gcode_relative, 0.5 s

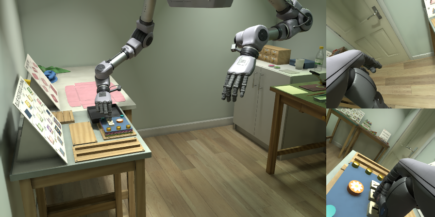R 313 -278 48, 18 30 -94, 63 70 34, 0, tips 22 44 80, 20 48 125, 5 44 75, -11 40 66, -27 37 60. L 217 313 266, 0 0 -100, -100 0 0, 96, tips 15 12 123, 26 -105 124, 5 -106 125, -16 -106 122, -40 -102 103. Base. Camera 1218 813 595, -72 -60 -33, -64 77 0

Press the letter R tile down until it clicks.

T1 G91 G1 X-0.9 Y-0.3 Z-4.6
T1 M100 (index) 0.0 -0.1 -1.1
